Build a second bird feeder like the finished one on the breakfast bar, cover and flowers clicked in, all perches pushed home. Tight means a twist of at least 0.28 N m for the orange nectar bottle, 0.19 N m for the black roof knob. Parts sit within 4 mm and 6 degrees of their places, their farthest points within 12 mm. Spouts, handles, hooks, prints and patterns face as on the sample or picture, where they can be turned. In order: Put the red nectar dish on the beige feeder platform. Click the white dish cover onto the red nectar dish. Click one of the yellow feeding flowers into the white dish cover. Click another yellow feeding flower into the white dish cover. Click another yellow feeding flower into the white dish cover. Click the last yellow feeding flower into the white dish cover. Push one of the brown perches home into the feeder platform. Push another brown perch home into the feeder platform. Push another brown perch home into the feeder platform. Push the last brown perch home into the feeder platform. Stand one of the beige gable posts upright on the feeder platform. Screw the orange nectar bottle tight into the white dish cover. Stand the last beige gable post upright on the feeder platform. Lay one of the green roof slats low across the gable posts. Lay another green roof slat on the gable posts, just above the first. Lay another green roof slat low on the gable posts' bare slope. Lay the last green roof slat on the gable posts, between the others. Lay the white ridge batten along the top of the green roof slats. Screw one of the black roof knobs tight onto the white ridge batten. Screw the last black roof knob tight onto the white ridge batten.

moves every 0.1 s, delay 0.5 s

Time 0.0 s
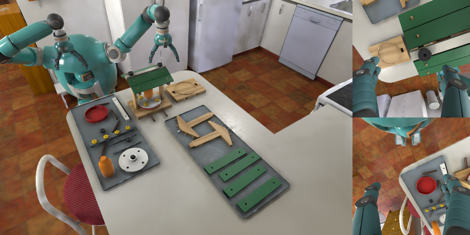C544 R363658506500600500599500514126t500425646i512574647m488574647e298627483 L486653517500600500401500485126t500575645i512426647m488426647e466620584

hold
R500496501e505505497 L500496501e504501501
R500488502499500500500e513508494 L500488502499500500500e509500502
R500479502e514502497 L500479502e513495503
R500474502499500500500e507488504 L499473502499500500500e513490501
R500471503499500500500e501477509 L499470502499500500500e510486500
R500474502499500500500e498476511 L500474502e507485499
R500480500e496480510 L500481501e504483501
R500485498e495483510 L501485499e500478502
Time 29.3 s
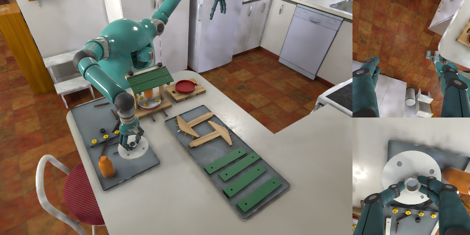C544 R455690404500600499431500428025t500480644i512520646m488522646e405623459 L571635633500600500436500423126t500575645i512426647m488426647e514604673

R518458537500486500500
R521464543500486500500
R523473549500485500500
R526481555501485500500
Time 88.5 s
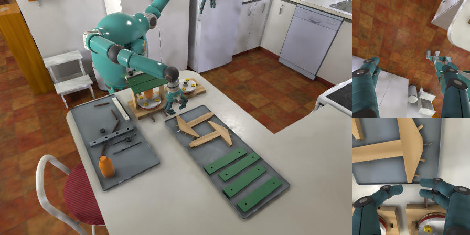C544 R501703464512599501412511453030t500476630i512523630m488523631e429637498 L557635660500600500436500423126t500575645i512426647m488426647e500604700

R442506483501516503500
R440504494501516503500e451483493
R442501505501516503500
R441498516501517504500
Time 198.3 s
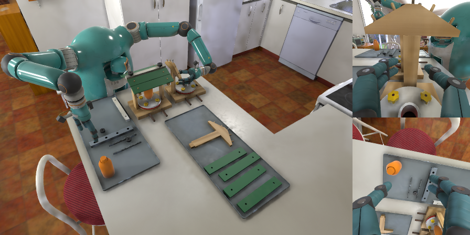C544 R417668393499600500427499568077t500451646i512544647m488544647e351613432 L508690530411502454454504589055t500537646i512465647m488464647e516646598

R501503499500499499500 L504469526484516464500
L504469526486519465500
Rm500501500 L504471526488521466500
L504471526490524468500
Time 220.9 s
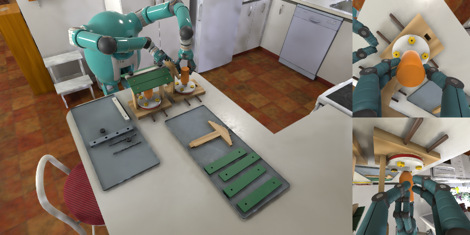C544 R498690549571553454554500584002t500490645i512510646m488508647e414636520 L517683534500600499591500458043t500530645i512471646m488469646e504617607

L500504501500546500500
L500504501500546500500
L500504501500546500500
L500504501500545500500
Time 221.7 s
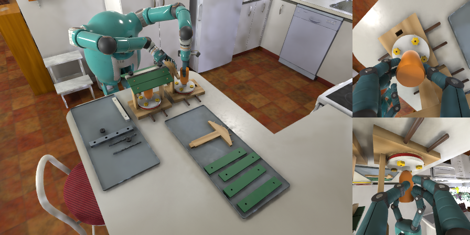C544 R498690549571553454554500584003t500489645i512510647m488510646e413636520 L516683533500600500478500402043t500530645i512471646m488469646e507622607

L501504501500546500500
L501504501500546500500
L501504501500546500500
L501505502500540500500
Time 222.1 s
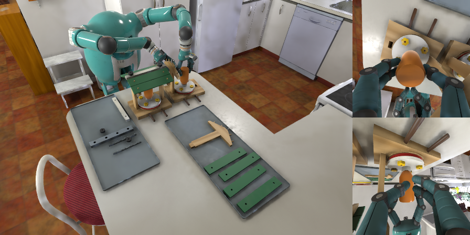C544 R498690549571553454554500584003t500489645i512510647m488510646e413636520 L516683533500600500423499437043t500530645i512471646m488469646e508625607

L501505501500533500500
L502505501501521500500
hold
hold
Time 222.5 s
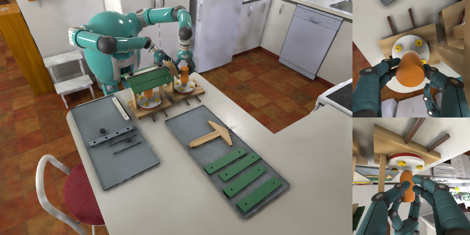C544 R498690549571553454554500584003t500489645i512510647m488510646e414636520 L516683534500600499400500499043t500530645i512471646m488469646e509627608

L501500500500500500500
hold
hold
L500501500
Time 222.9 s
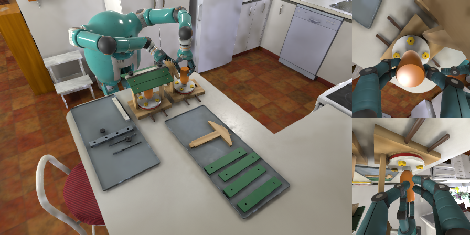C544 R498690549571553454554500584003t500489645i512510647m488510646e413636520 L516683534500600499411500545043t500530645i512471646m488469646e510628608

L500501500
Lt500485496i500511498m500513497
Lt500501500i500501500m500501500
Lt500501500i500499500m500499500
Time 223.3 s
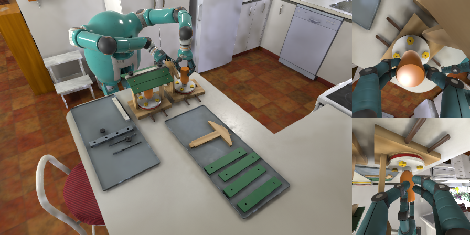C544 R498690549571553454554500584003t500489645i512510647m488510646e414636520 L516683534500600499411500546043t500530645i512471646m488469646e510628608

Lt500502500i500497500m500497500
Lt500503500i500496500m500496500
Lt500505500i500493500m500494500
Lt500506500m500496500
Lt500504500
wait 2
L500501500500494500500
L500503500500484500500
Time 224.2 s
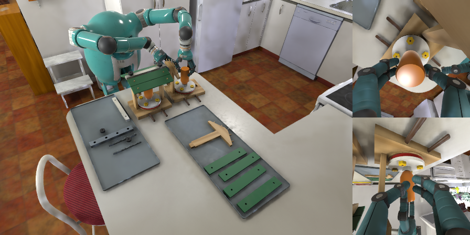C544 R498690549571553454554500584003t500489645i512510647m488510646e414636520 L516683534500600499411500546053t500535645i512466646m488464646e510628608

L500504500500469500500
L501503500501455500500
L501501499500446500500
L500500499500443500500
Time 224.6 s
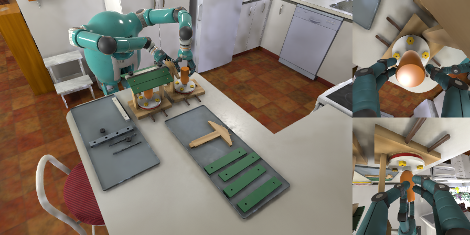C544 R498690549571553454554500584003t500489645i512510647m488510646e414636520 L516683534500600499411500545059t500539645i512462646m488462646e510628608

L500499500500443501500
L500500500500443501500e497493499
L501500499500443500500
L500500499500443500500
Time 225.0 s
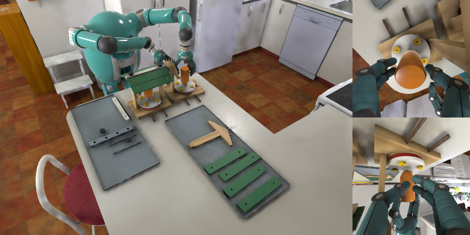C544 R498690549571553454554500584003t500489645i512510647m488510646e414636520 L516684534500600500400500495059t500539645i512462646m488462646e510628608

L500501500500443500500
L501500501500443500500
L501500501500443500500
L500500500500442500500e496492498
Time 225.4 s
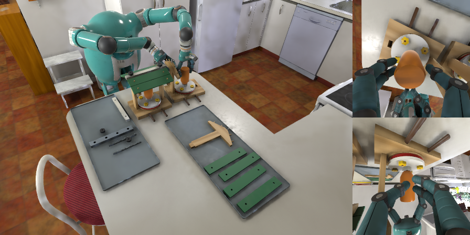C544 R498690549571553454554500584003t500489645i512510647m488510646e413636520 L516684534499600500438499421060t500539645i512462646m488462646e509626608

L500500500500442501500
L501500500500442501500
L501500500500443500500
L500500501501443500500
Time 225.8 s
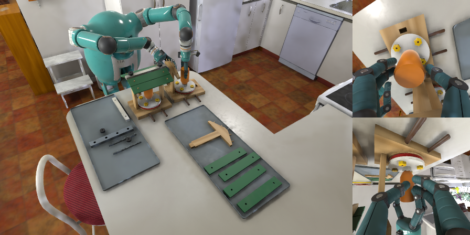C544 R498690549571553454554500584003t500489645i512510647m488510646e413636520 L516684534500600499517499401060t500539645i512462646m488462646e508624608

L500500501500443500500
L500500501500442500500e495491499
L500499501500443500500
L500500500500443500500
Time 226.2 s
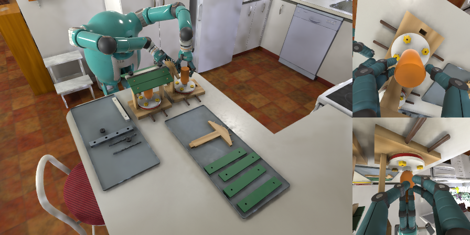C544 R498690549571553454554500584003t500489645i512510647m488510646e413636520 L517684533500600499585500448060t500539645i512462646m488462646e507621607

L500501500500443501500
L500500500500442501500
L500499500500449500500
L499500500500461500500
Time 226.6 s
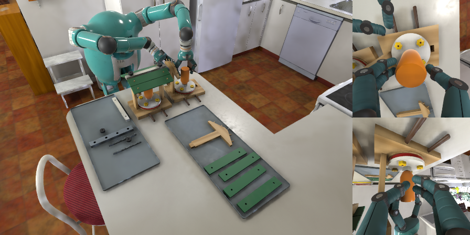C544 R498690549571553454554500584003t500489645i512510647m488510646e413636520 L517684534500600500596500530060t500539645i512462646m488462646e505618607

L499500501500476500500
L500500500500490500500
L501500500
hold
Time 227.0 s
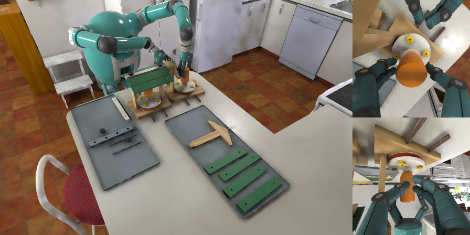C544 R498690549571553454554500584003t500489645i512510647m488510646e413636520 L517684534500600500542500591060t500539645i512462646m488462646e503616606

L500500500500500500500
hold
hold
Lt500492500i500508500m500508500
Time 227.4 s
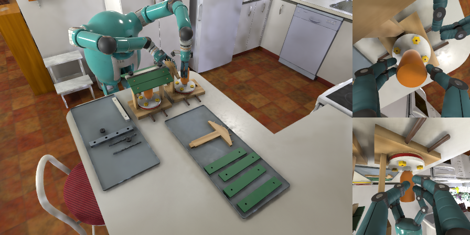C544 R498690549571553454554500584003t500489645i512510647m488510646e413636520 L516684534500600500513500599060t500539645i512462646m488462646e502614606

Lt500496500i500503500m500503500
Lt500486498i500511499m500511499
Lt500501500i500505500m500505500
Lt500502501i500500501m500505500
Lt500491499i500507499m500506499
L500502500t500475493i500515496m500514496
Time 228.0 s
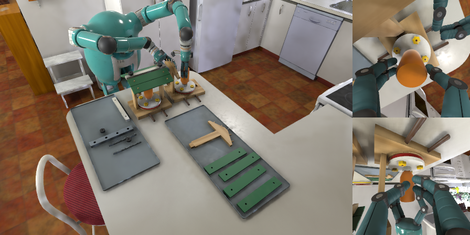C544 R498690549571553454554500584003t500489645i512510647m488510646e413636520 L516684534500600500513500599054t500536645i512465646m488465647e502614606

L500504500t500465486i500525492m500523493
L500505500t500467487
L500505500i500525493m500524493
L500505500
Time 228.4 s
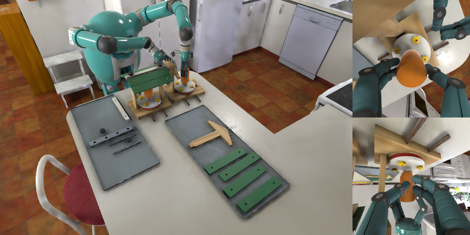C544 R498690549571553454554500584003t500489645i512510647m488510646e413636520 L516684534500600500513500599049t500535645i512468647m488470647e502614606

Lt500469488
L500505500501506500500
L500504500501517500500
L500504500500529500500t500470489i500524493m500523493
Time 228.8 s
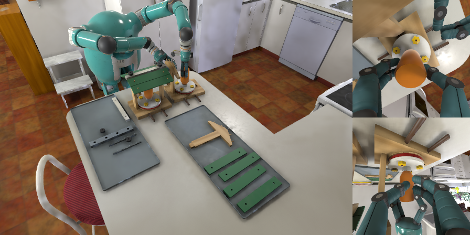C544 R498690549571553454554500584003t500489645i512510647m488510646e413636520 L516684534500600499513501599043t500531644i512470646m488470646e502614606

L500504500500538500500
L500504500501544500500
L500504500501546500500
L500504500500546500500
L500504500500547500500
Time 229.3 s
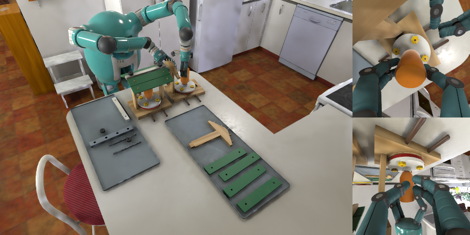C544 R498690549571553454554500584003t500489645i512510647m488510646e413636520 L516684534500600500524500597043t500531644i512470646m488470646e502615606

L500504500501547499500
L500505500501546499500
L500505500500546500500
L500504500500547500500
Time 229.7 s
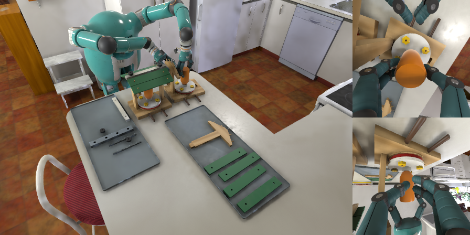C544 R498690549571553454554500584003t500489645i512510647m488510646e413636520 L516684534500600499575501567043t500531644i512470646m488470646e504617607

L500505500500546500500
L500505500501547499500
L500505500501546499500
L500504500500546499500
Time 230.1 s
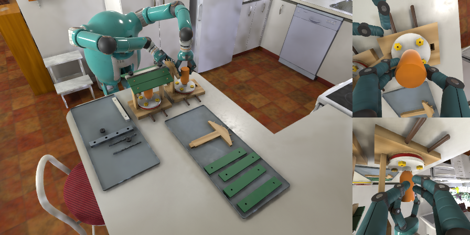C544 R498690549571553454554500584003t500489645i512510647m488510646e413636520 L516685534500600500600500505043t500531644i512470646m488470646e506620607

L500504500500546500500
L500505500500547500500
L500505500500547500500
L500504500500547500500
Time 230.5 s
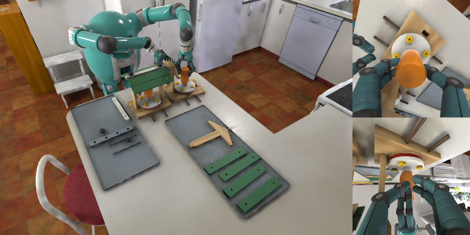C544 R498690549571553454554500584003t500489645i512510647m488510646e413636520 L516685533499600500581500441043t500531644i512470646m488470646e507623607

L500504499500546500500
L500504499499546500500
L500504500499547500500
L500505500500546500500
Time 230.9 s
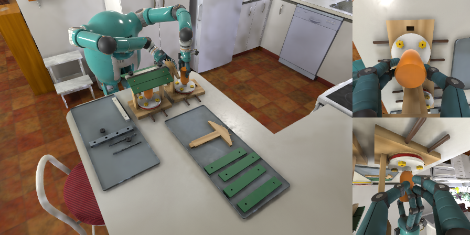C544 R498690549571553454554500584003t500489645i512510647m488510646e413636520 L516685533499600500527500404043t500531644i512470646m488470646e508625607

L500504500500546500500
L500504500500547500500
L500504500500547500500
L500504500500546500500
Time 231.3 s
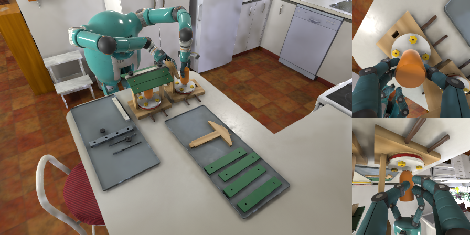C544 R498690549571553454554500584003t500489645i512510647m488510646e413636520 L516685533500600500461500408043t500531644i512470646m488470646e509627607

L500505500500546501500
L500505500500546501500
L500505500500540500500
L500505500500531500500
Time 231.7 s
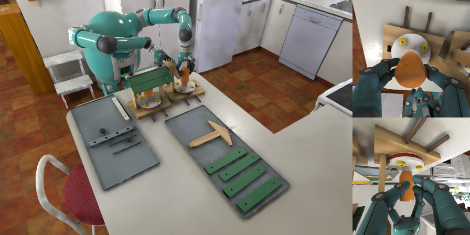C544 R498690549571553454554500584003t500489645i512510647m488510646e413636520 L516685534500600500412500453043t500531644i512470646m488470646e509629607

L500505500500518501500
L500505500500507501500
hold
hold
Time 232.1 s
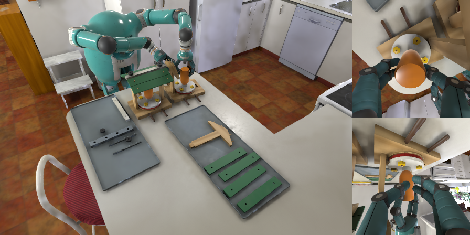C544 R498690549571553454554500584003t500489645i512510647m488510646e413636520 L516685534500600500402500518043t500531644i512470646m488470646e510631608

L500500500500500500500
hold
hold
hold
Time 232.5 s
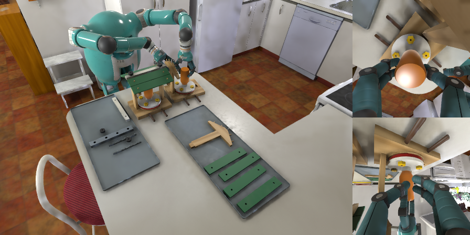C544 R498690549571553454554500584003t500489645i512510647m488510646e413636520 L516685534500600499411500546043t500531644i512470646m488470646e511632608

R502502499 Lt500480494i500515497m500515497
R504504497 L500501499500498500500t500495499i500504499m500504499
R507507495 L500503500501489501500t500501500i500499500m500499500
R510508494 L500504500501478501500t500502500i500498500m500498500
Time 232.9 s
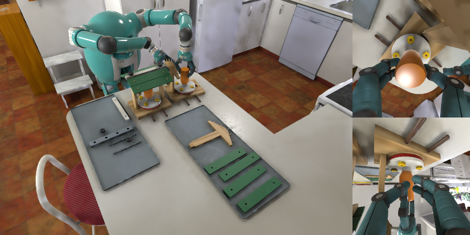C544 R498690549571553454554500584003t500489645i512510647m488510646e413636520 L516685534500600499411501546043t500531644i512470646m488470646e511632608

R512509494 L500504500501463500500t500503500i500497500m500497500
R512510494 L500503499500452500500t500505500i500495500m500495500
R511509493 L500500499500446500500t500506500i500494500m500494500
R511509493 L500499500500445500500i500496500m500496500
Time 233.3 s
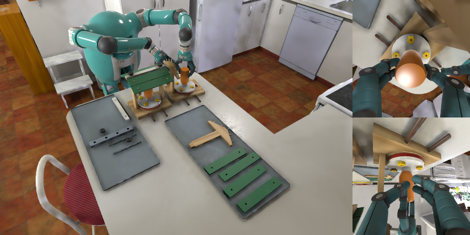C544 R500691548571553454554500584003t500489645i512510647m488510646e414636520 L516685534500600499410501543045t500532645i512469646m488469646e511631608

R510509494500500499500 L500499500500446500500t500502500
R509510495 L501500500500446501500t500501501
R507509496 L501500500500445501500t500500501e498494499
R505508498 L501500500500446500500
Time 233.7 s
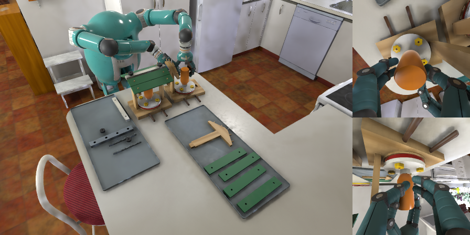C544 R504694545571553454554500584003t500489645i512510647m488510646e415639521 L516686533500600500401500487053t500536645i512465646m488465646e510631608

R502507499 L500498499500446500500
R500507500 L500500500500446500500
R500506500 L500500500500446500500
R500505500 L501499500500445501500
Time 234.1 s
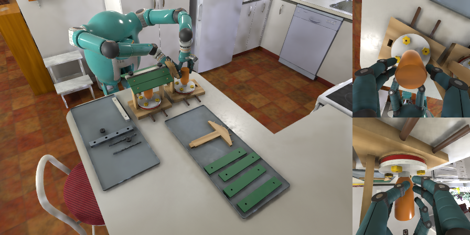C544 R509698543571553454554500584003t500489645i512510647m488510646e416642522 L516685533499600500441499419060t500539645i512462646m488463646e510630608

R500504500 L501499500500445501500
R500504500 L501500501501448500500
R500504500 L500500500501457500500e496493499
R500504500 L500500500500469500500
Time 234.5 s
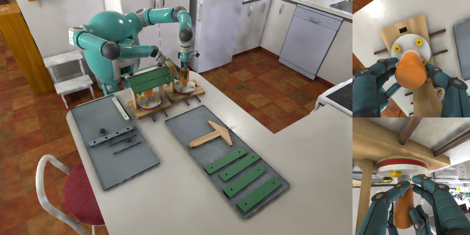C544 R509701543571553454554500584003t500489645i512510647m488510646e416645522 L516685533500600500517500401059t500539645i512462646m488463646e509628608

R500505500 L500499500500483500500
hold
hold
hold
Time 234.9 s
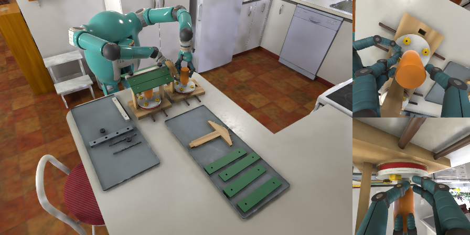C544 R510703543571553454554500584003t500489645i512509647m488510646e416646522 L517685534500600500581500441059t500539646i512462646m488463646e508626607

Ri500502501 Lt500492500i500508500m500508500
Lt500496499i500503500m500502500
Lt500486497i500511499m500511499
Lt500495500i500505500m500505500
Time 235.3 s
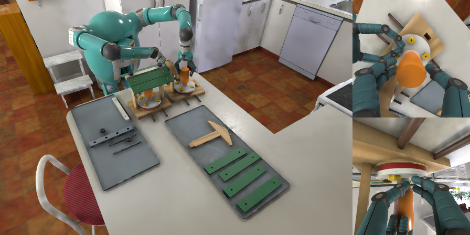C544 R510703543572552454554499584003t500489645i512508646m488510646e417646522 L516684534500600500592500460059t500539646i512462646m488463646e507624607

Ri500503502 L501501500t500501501m500500501
L500504500t500491499i500506499m500507499
L500507500t500478493i500516496m500517496
Ri500503502 L501508500t500466487i500524493m500526492
hold
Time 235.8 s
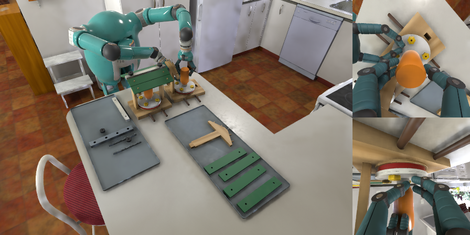C544 R510703543572552454554499584003t500489645i512508646m488510646e417646522 L516685534500600500592500460047t500532645i512468646m488468646e508624607

L500507500t500467487i500525493m500526492
Ri500504501 L500508500
Lt500468488m500526493
L500508500500506500500
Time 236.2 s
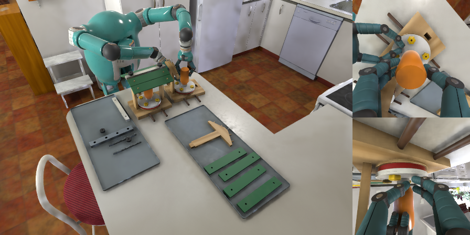C544 R510703543572552454554499584003t500489645i512509646m488510646e416646522 L516685534500600500592500460044t500531645i512470646m488469646e508625607

Ri500504502 L500508500500517500500
L500507500501525500500
Ri500505502 L500507499501529500500
L500507499500530500500i500523494m500525493
L500507500500530500500
L500507500501530500500
